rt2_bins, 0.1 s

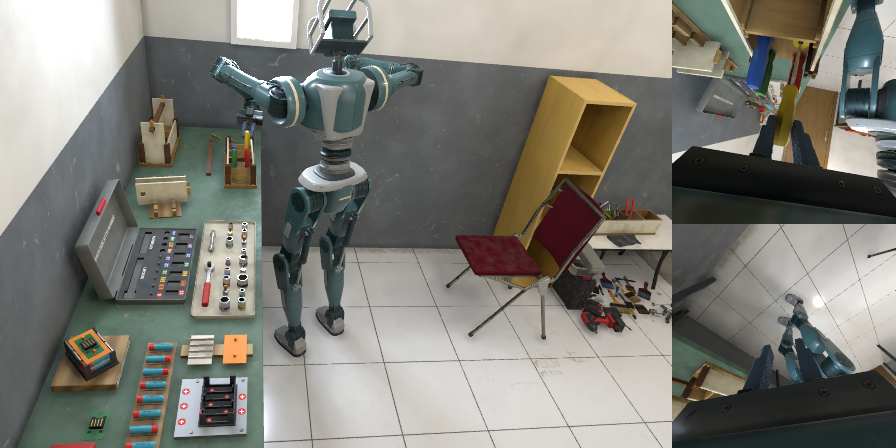R 337 -326 273, -19 18 -96, -82 -57 6, 31. L 328 208 218, -69 52 -50, -60 -80 -1, 22. Base. Camera -1430 1191 1143, 62 -55 -56, -60 -79 11

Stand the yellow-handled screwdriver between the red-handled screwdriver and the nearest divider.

0 128 128 128 128 128 128 182 128 128 125 128 128 128 255 128 128 128
